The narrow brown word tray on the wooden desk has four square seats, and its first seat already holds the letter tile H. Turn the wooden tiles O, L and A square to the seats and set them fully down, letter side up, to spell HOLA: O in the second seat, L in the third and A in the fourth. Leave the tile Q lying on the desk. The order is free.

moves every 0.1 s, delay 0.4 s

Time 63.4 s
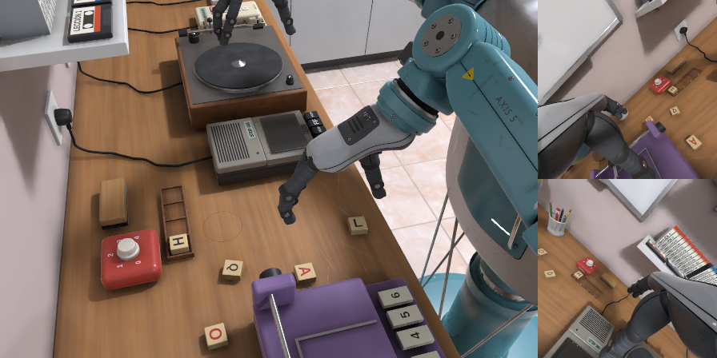C545 R494597437500600500403500476096t515488623i521606624m504606625e539584504 L519607348500600500597500524096t515512623i521394624m504394625e565569285

hold
R501500499500501500500t500506501i500494501m500494500 L501500499
R502500498500502500500t500511501i500489501m500488500 L503500496
R507502493500507500500t500511501i500488501m500488500 L508500487
R513506487500514500500t500512500i500488500m500488500 L514500476
R521513479500522500500t500512500i500489500m500488500e484489480 L521500465
R528522472500530500500t500512500i500489500m500488500e480477470 L526500457
R533531467500535500500t500509500i500495500m500497500e476469460 L526500456
R535538465500538500500t500501500i500499500m500499500e475464446 L524500461e527506482
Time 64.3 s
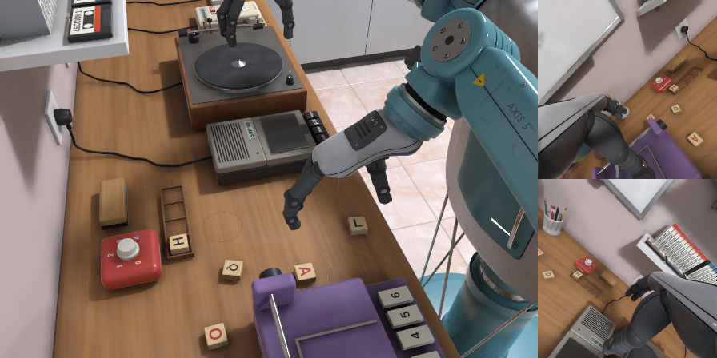C545 R497599434500600500401500487077t515501624i521592626m504593625e537583501 L522607343500600500597500524096t515512623i521394624m504394625e569570280

R535545465500539500500t500503500i500497500m500498500e477463434 L517500472e531508482
R535551466500540500500t501513499i500490499m500493499e482465423 L509501484
R536555465500540500500t500501500i500499500m500498500e489470414 L504500493
R536559465499541500500i500502500e497479409
R535562467499540500500m500502500e498502415 L500500500
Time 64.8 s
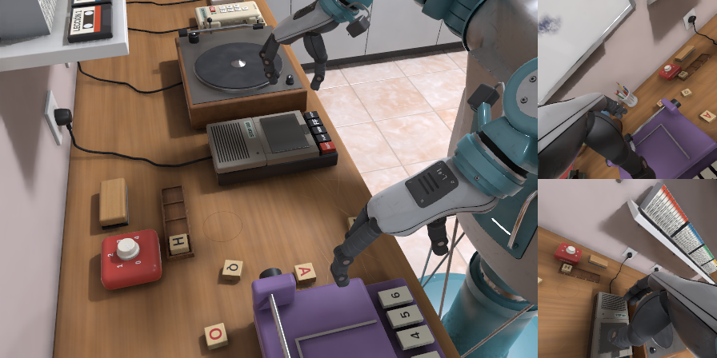C545 R515618416500600500414500552055t515512624i521581626m504583625e525568478 L534607323500600500597500524096t515512623i521394624m504394625e588576265

R534563468499538500500e495528427
R530558471499532500500 L499500500
R523547477499526500500
R516531485499517500500
R509517492499509499500e498520492
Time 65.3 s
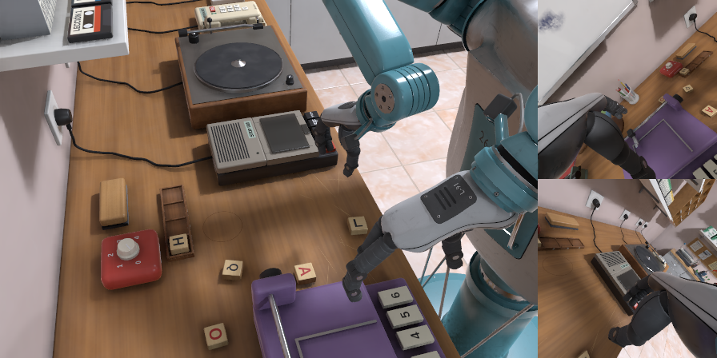C545 R532647400500600500462499593054t515513624i521581625m504582625e522565434 L535607322500600500597500524096t515512623i521394624m504394625e591576264

R503508497e497514500
R500503499500501500500e497510503
Re498508502
R500500500
hold
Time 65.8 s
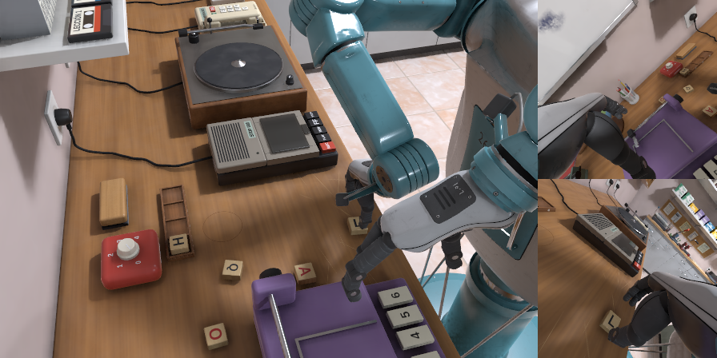C545 R539662393500600500489500599054t515512624i521581625m504582625e520579423 L535606322500600500597500524096t515512623i521394624m504394625e591576264

hold
R500501500t500501500i500499500
R500504500t500506500i500495500m500495500
R501508500
R501512500t500505500i500495500
R500515500t500504500i500495500m500496500
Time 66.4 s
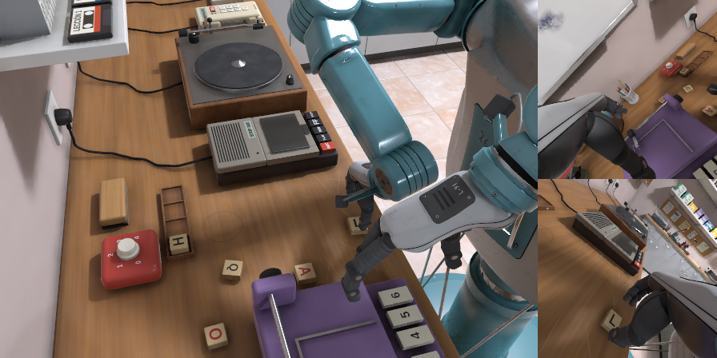C545 R539662393500600500489500599054t515512624i521581625m504582625e520581424 L535607322500600500597500524096t515512623i521394624m504394625e591576264

R500514500t500504500i500495500m500496500
R500512500t500504500i500495500m500496500e498514501
R500509500t500504500i500495500m500496500e497515503
R500506500t500504500i500495500m500496501e497512504
Rt500504500i500495500m500496501e499506502
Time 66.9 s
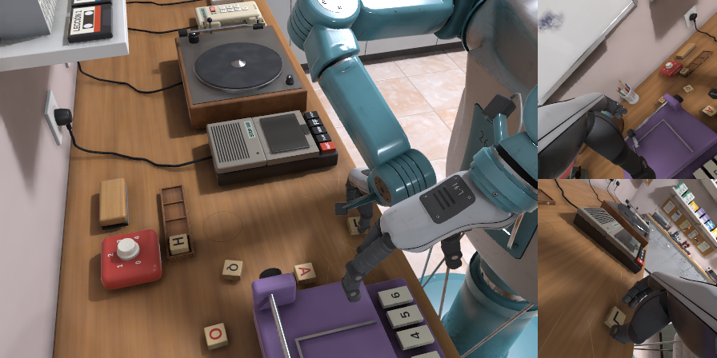C545 R539667393500600500489500599041t515519625i521574625m504576625e520585422 L535607322500600500597500524096t515512623i521394624m504394625e591576264

Rt500505500i500494500m500495500
Rt500500499i500499500m500494500
Rm500494500
Rt500506499i500496499m500499499
Rt500511498i500493498
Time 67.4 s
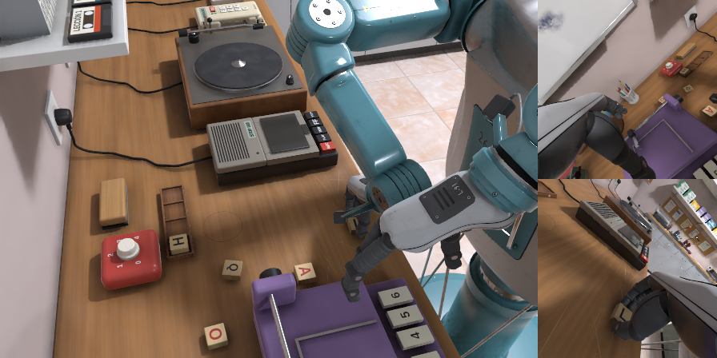C545 R539671393500600500489500599031t515523625i521568626m504570626e519590423 L535606322500600500597500524096t515512623i521394624m504394625e591576264

Rt501515498i500491498m500499499
R500498500m500497499
R500494500t501512498m500496499
R500487501500499500500
R499481501
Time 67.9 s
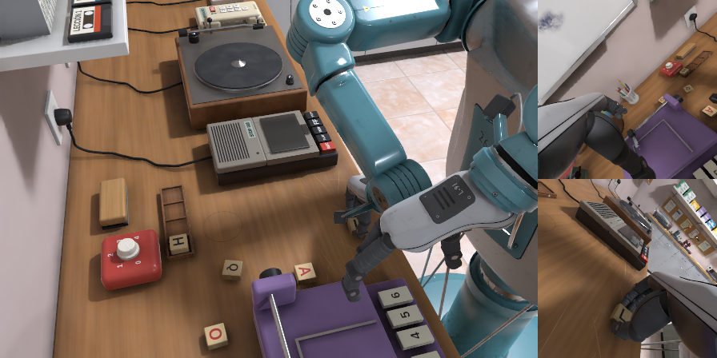C545 R539671393500600500489500599028t515524624i521566626m504568625e519590423 L535607322500600500597500524096t515512623i521394624m504394625e591576264

R493478501500496500500
R485478501500492500500
R473482502500485500500
R459488504500477500500
R448493506500471500500
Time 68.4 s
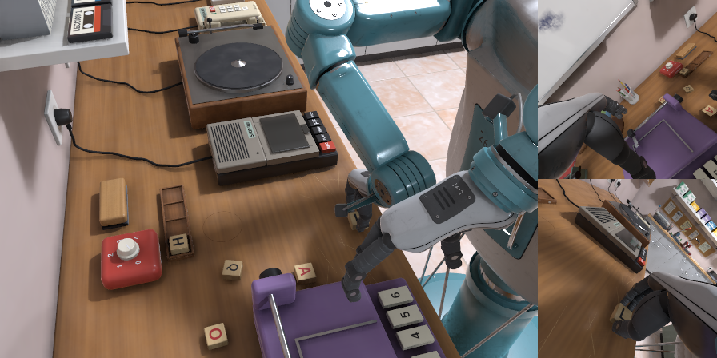C545 R539665393500600500488500599028t515525625i522566626m504568626e519585425 L535607322500600500597500524096t515512623i521394624m504394625e591576264

R442497506500468500500
R438499506500466500500
R437500507500465501500e499488531
R437500507500464501500e500490533
R437500506500464501500
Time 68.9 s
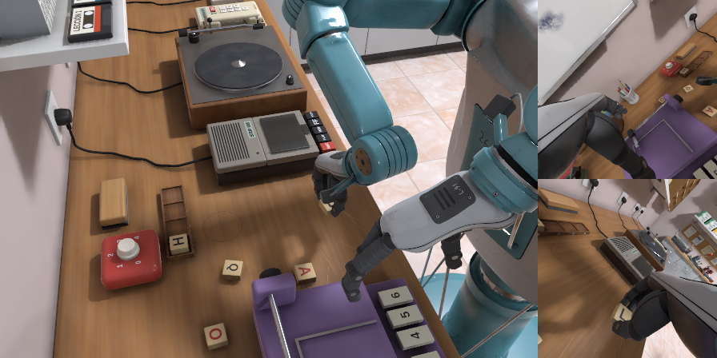C545 R517658396501600500448500585028t515525625i522566626m504568626e517578436 L535607322500600500597500524096t515512623i521394624m504394625e591576264

R437501507499465501500
R437503507499465501500
R438505506499465500500t502512497
R440506506499466500500
R447506506499470501500e499520517
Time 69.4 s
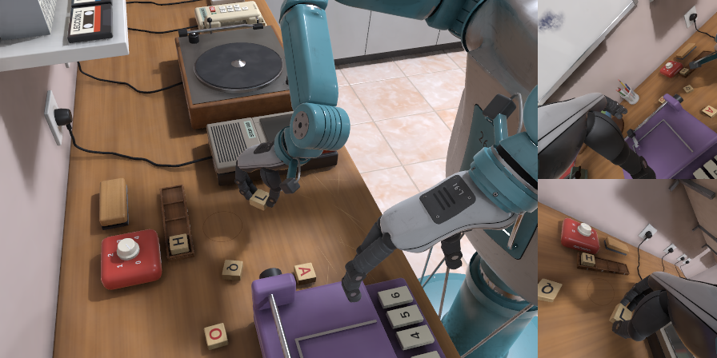C545 R484658399501600501408500539028t515525625i522566626m504568626e517575453 L535607322500600500597500524096t515512623i521394624m504394625e591576264

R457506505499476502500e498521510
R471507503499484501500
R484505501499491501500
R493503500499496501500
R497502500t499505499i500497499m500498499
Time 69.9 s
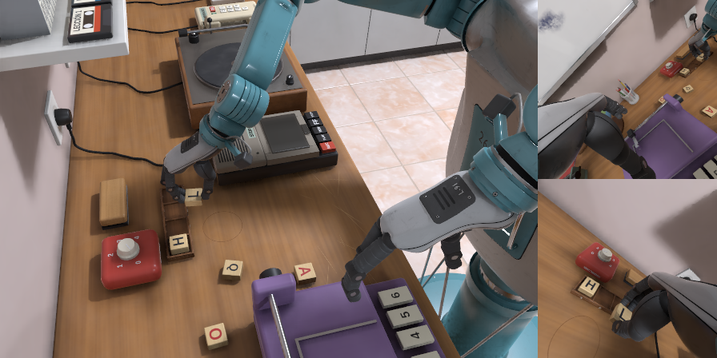C545 R458660402501600501401501488028t515525624i522567626m504568626e517583462 L535607322500600500597500524096t515512623i521394624m504394625e591576264

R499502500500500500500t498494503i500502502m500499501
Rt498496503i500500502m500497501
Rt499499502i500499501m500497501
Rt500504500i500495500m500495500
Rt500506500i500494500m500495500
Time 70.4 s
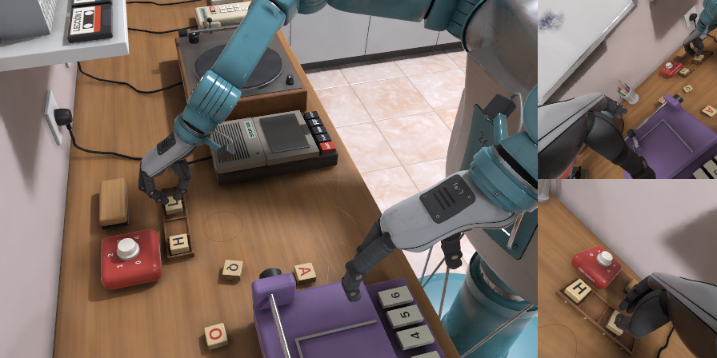C545 R452662402500600500403500476009t516536622i521558624m504564624e516586462 L535607322500600500597500524096t515512623i521394624m504394625e591576264

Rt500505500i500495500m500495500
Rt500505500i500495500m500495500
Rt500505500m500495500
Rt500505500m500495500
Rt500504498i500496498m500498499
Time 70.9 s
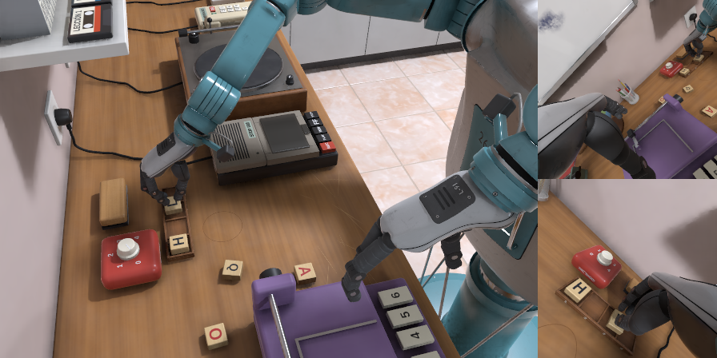C545 R452662402500600500403500477005t515536625i521555626m504558625e516586462 L535607322500600500597500524096t515512623i521394624m504394625e591576264

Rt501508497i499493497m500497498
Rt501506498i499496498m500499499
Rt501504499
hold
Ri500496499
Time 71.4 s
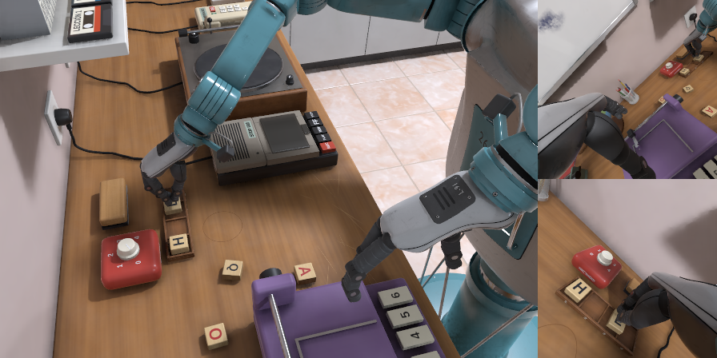C545 R452662402500600500403500477000t515541624i521551625m504551625e516586462 L535607322500600500597500524096t515512623i521394624m504394625e591576264

hold
Rt501500500i500499500m500502501
R499500502t500488501i500511501m500509501
R498500503t501480501i500522501m500521501
R498500504t500473500i500528499m500524500
R498500504
R498500503t500488499m500512500
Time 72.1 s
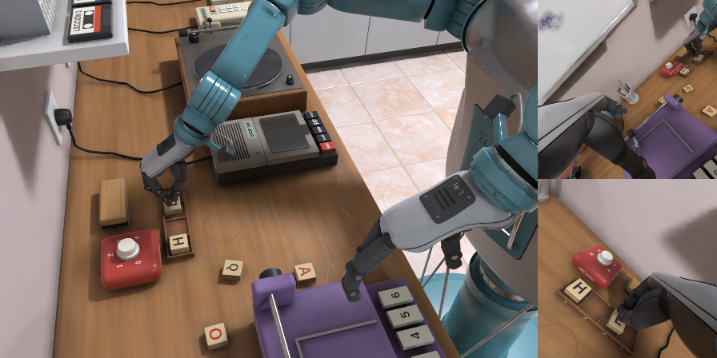C545 R452662403500600500403500477000t515540624i521553626m504554625e516586462 L535607322500600500597500524096t515512623i521394624m504394625e591576264

R498500502
hold
hold
hold
hold
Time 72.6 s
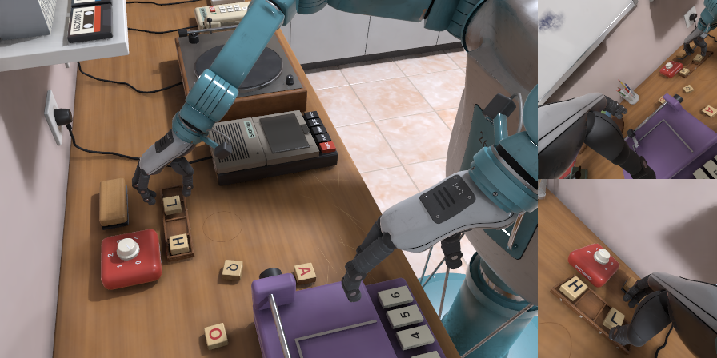C545 R450662404500600500403500477052t515513624i521581625m504580626e516586463 L535607322500600500597500524096t515512623i521394624m504394625e591576264

R501503500500496500500t500506500i500495500m500495500
R501506500500494500500
R501509501500494500500t500506500i500495500m500495500
R500510501500496500500t500504500i500495500m500494500
R500510500t500504500i500495500m500494500
R500509500i500496500m500494500
R500507500t500504500i500496500m500494500
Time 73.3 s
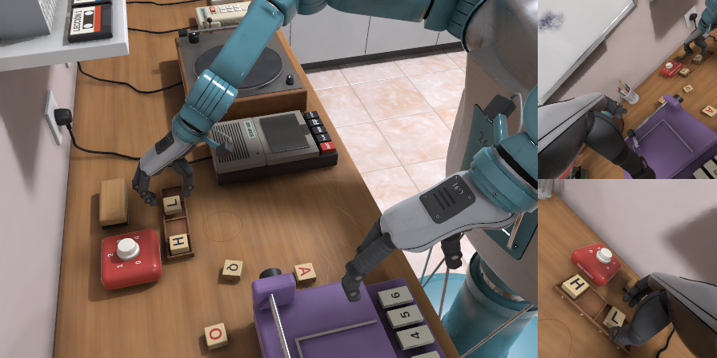C545 R451664404500600500404500471044t515518624i521576625m504576626e516587464 L535607322500600500597500524096t515512623i521394624m504394625e591576264

R500504500t500504500i500496500m500494500
Rt500504500i500496500m500494500
Rt500499500i500496500m500499499
Rt500501500i500499500m500498499
Rt500506499i500498500m500498499
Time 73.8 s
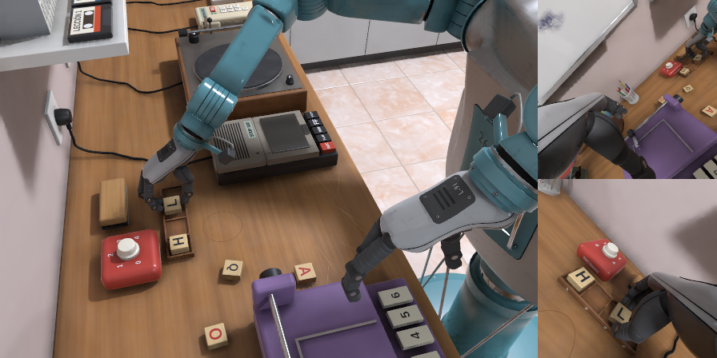C545 R451668404500600500405500469032t515522624i521570625m504568626e516589464 L535607322500600500597500524096t515512623i521394624m504394625e591576264

Rt500511498i500497499m500497499
Rt501512498i500495499m500496499
hold
R500498500i499494499m500495499
R500494500t500511498
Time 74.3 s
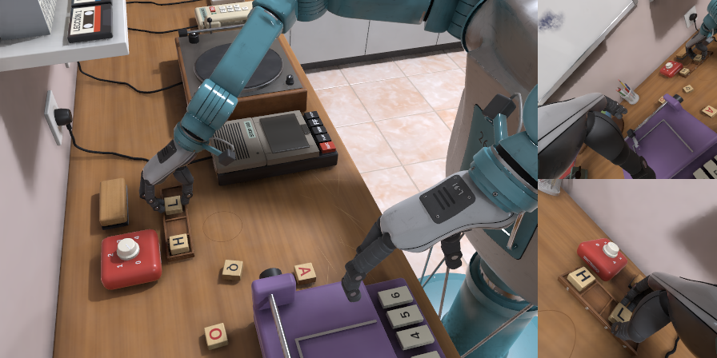C545 R451668404500600500405500469029t515523624i521568625m504566625e516589463 L535607322500600500597500524096t515512623i521394624m504394625e591576264

R500489500
R500485499
R501487498500502500500
R502492497500505500500
R502496496500506500500
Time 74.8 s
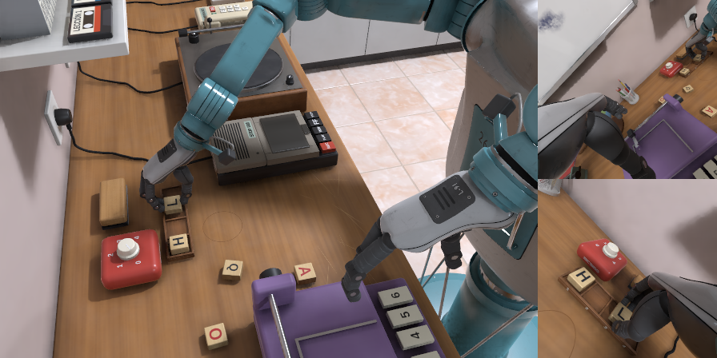C545 R451666404500600500405500469028t516524625i521568626m504566626e516588464 L535607322500600500597500524096t515512623i521394624m504394625e591576264

R502498496500505500500
R502500498500503500500
hold
hold
R500501500
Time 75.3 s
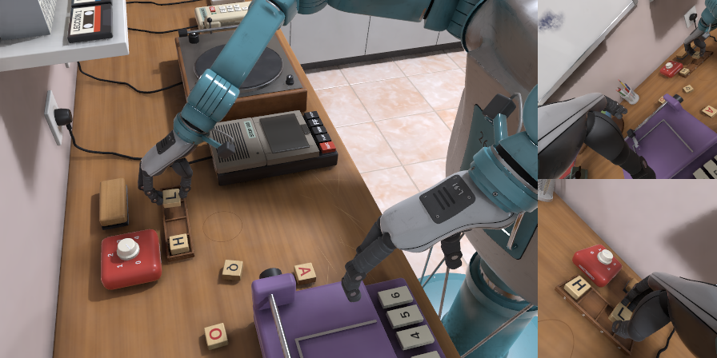C545 R452662403500600500403500475028t515524625i521568626m504566626e516586463 L535607322500600500597500524096t515512623i521394624m504394625e591576264

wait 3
R500503499
R500506499
R500509499
R499511499
R499511499
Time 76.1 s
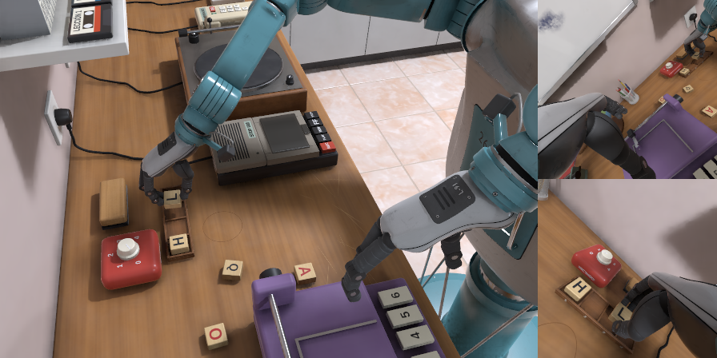C545 R452662403500600500403500477028t515524625i521568626m504566626e516586463 L535607322500600500597500524096t515512623i521394624m504394625e591576264

R500510500
R500506500
R500504500
hold
hold
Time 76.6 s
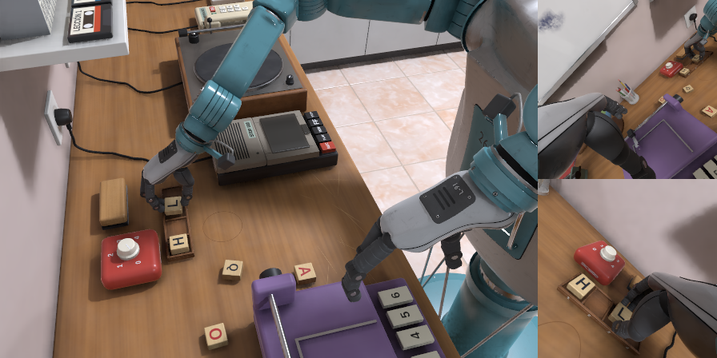C545 R452668402500600500403500477028t515524625i521568626m504566626e516589461 L535607322500600500597500524096t515512623i521394624m504394625e591576264

hold
Rt500505499i500497499m500497499
R500500500t501500500i500499500m500499500
R500499500t500499500i500501500m500501500
R500498500t500499500i500502500m500502500
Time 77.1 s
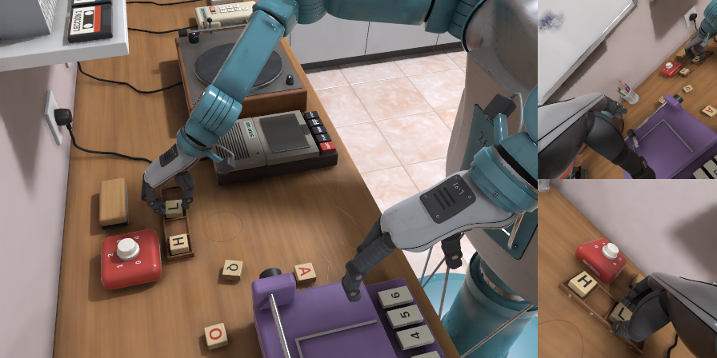C545 R452669402500600500403500477028t515524625i520568626m504566626e516590461 L535607322500600500597500524096t515512623i521394624m504394625e591576264

Rt500498500i500503500m500503500
Rt500497500i500503500m500503500
Rt500496500i500504500m500507500
Rt500498500
Rm501504500
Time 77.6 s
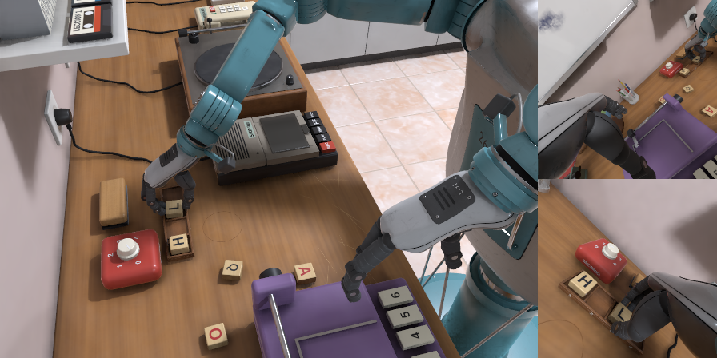C545 R452668402500600500403500477031t516522625i520569626m503568626e516589461 L535607322500600500597500524096t515512623i521394624m504394625e591576264

Rm501501499
R500498500t500497500i501504500m500503499
R500495500t500493500i501508500m500507500
R500490500
R501485499i500504500m500504500
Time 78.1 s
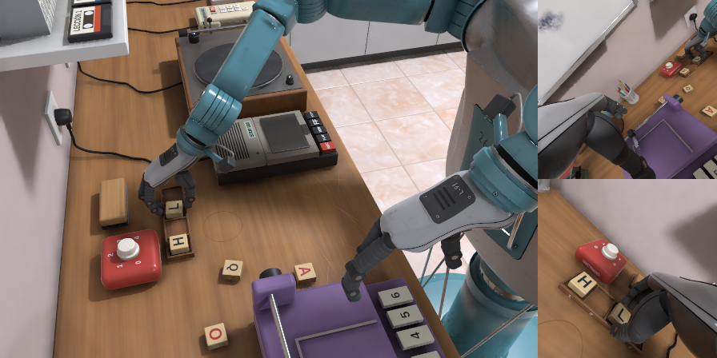C545 R452668402500600500403500477040t515519625i521574626m504574626e516589461 L535607322500600500597500524096t515512623i521394624m504394625e591576264

R503482493
R506482484
R511485470e498489480
R516491457500499500500
R520495446
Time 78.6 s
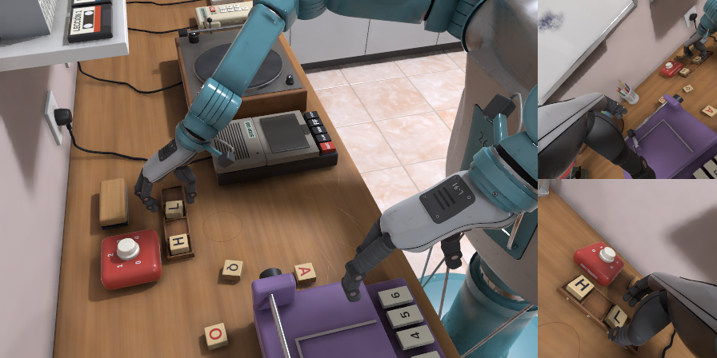C545 R452663402500600500403500477054t515513625i521581626m504581626e516586462 L535607322500600500597500524096t515512623i521394624m504394625e591576264

R523498439500499500500
R525501435500499500500
R525503434500498500500
R524505436
R523505438
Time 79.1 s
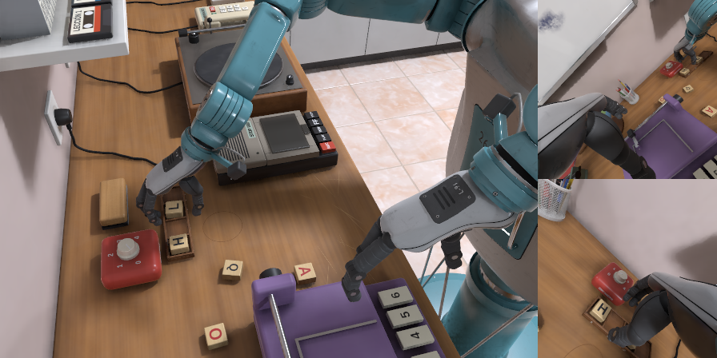C545 R461658379500600500403500476054t515512625i521581626m504581625e515584446 L535607322500600500597500524096t515512623i521394624m504394625e591576264

R521506445499499500500e514523455
R517506456e513527467
R511506472500499500500e511522478
R506505484e508513487
R502503493e504509495
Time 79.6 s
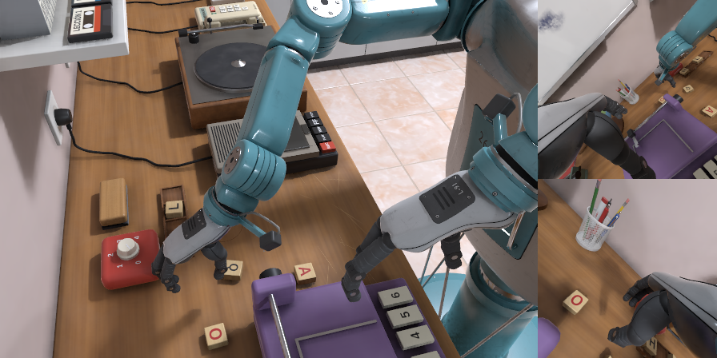C545 R472660349500600500403500474054t515512625i521581626m504581625e520591419 L535607322500600500597500524096t515512623i521394624m504394625e591576264

R501503498e500508500
Re499505502
hold
hold
hold
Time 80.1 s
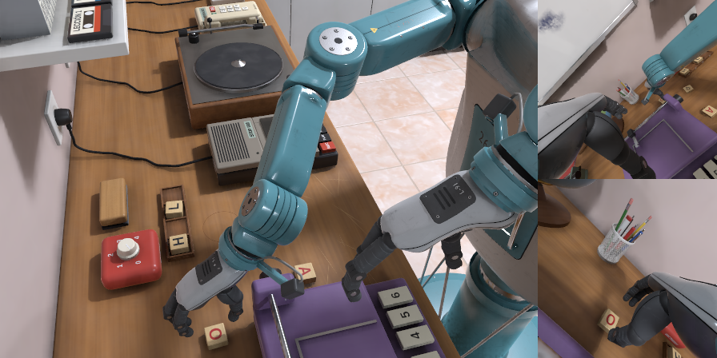C545 R476662338501600500404501473054t515512625i521581626m504581625e524599413 L535607322500600500597500524096t515512623i521394624m504394625e591576264

hold
R500504500t500506500i500495500m500495500
R500507500500499500500e501508501
R500512499t500506500i500495500m500495500e502514501
R499514500t500505500i500494500m500495500e502517501
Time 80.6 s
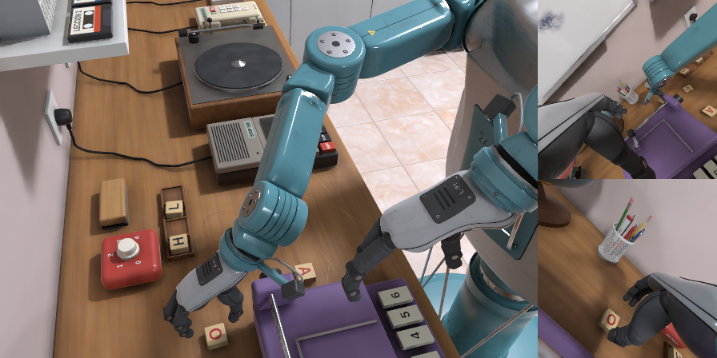C545 R476662338500600500404500473054t515512625i521581626m504581625e524599413 L535607322500600500597500524096t515512623i521394624m504394625e591576264

R500515500t500504500i500494500m500495500e503516500
R500512500t500504500i500494500m500495500e503512500
R501508500t500505500i500494500m500495500e502509500
R500505500t500505500i500494500m500495500e501507500
R499503500t500505500i500494500m500495500
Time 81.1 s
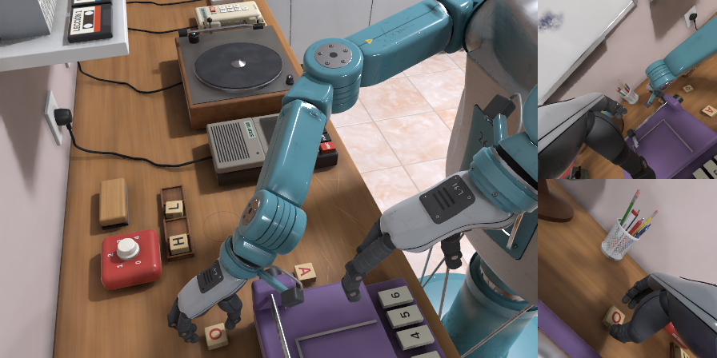C545 R476669338501600500404501472037t515520625i521572626m504573625e524606413 L535607322500600500597500524096t515512623i521394624m504394625e591576264

Rt500501500i500499500m500495500
Rt500505499i500497499m500499500
Rt500509498i500495498m500499499
Rt501513497i500492498m500498499
Rt501513497m500497498
